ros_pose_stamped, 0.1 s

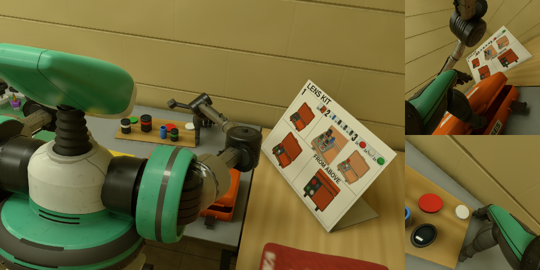R 703 -138 15, 0 -1 -100, 100 2 0, 96, tips 14 -9 124, 21 102 126, 5 102 125, -12 103 122, -28 102 103. L 328 -199 107, 51 -44 -74, -56 48 -67, 96, tips 16 8 122, 21 -104 125, 4 -106 125, -13 -107 122, -28 -103 103. Base. Camera -520 -369 950, 78 14 -60, 22 -98 5
right_pose: {position: {x: 0.7035, y: -0.1383, z: 0.0145}, orientation: {x: 0.699, y: 0.715, z: -0.006, w: 0.004}}
right_gripper: {position: 0.0960}
right_thumb: {thumb_x: 0.0135, thumb_y: -0.0093, thumb_z: 0.1237}
right_index: {index_x: 0.0214, index_y: 0.1019, index_z: 0.1255}
right_middle: {middle_x: 0.0045, middle_y: 0.1017, middle_z: 0.1252}
right_ring: {ring_x: -0.0124, ring_y: 0.1033, ring_z: 0.1217}
right_little: {little_x: -0.0281, little_y: 0.1024, little_z: 0.1034}
left_pose: {position: {x: 0.3282, y: -0.1990, z: 0.1071}, orientation: {x: -0.390, y: 0.847, z: -0.329, w: 0.150}}
left_gripper: {position: 0.0960}
left_thumb: {thumb_x: 0.0156, thumb_y: 0.0082, thumb_z: 0.1224}
left_index: {index_x: 0.0211, index_y: -0.1040, index_z: 0.1248}
left_middle: {middle_x: 0.0039, middle_y: -0.1064, middle_z: 0.1255}
left_ring: {ring_x: -0.0126, ring_y: -0.1069, ring_z: 0.1219}
left_little: {little_x: -0.0279, little_y: -0.1035, little_z: 0.1027}
base: {forward: 0.0000, left: 0.0000, turn_left: 0.000}

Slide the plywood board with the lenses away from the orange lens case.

right_pose: {position: {x: 0.6950, y: -0.0964, z: 0.0131}, orientation: {x: 0.699, y: 0.715, z: -0.006, w: -0.003}}
right_gripper: {position: 0.0956}
right_thumb: {thumb_x: 0.0178, thumb_y: -0.0090, thumb_z: 0.1243}
right_index: {index_x: 0.0229, index_y: 0.1013, index_z: 0.1260}
right_middle: {middle_x: 0.0045, middle_y: 0.1018, middle_z: 0.1262}
right_ring: {ring_x: -0.0125, ring_y: 0.1034, ring_z: 0.1217}
right_little: {little_x: -0.0281, little_y: 0.1029, little_z: 0.1034}
left_pose: {position: {x: 0.3285, y: -0.1986, z: 0.1072}, orientation: {x: -0.389, y: 0.847, z: -0.329, w: 0.150}}
left_thumb: {thumb_x: 0.0152, thumb_y: 0.0075, thumb_z: 0.1225}
left_index: {index_x: 0.0211, index_y: -0.1059, index_z: 0.1247}
left_middle: {middle_x: 0.0039, middle_y: -0.1066, middle_z: 0.1254}
left_ring: {ring_x: -0.0125, ring_y: -0.1062, ring_z: 0.1211}
left_little: {little_x: -0.0282, little_y: -0.1046, little_z: 0.1016}
base: {forward: -0.0001, left: 0.0000, turn_left: 0.000}
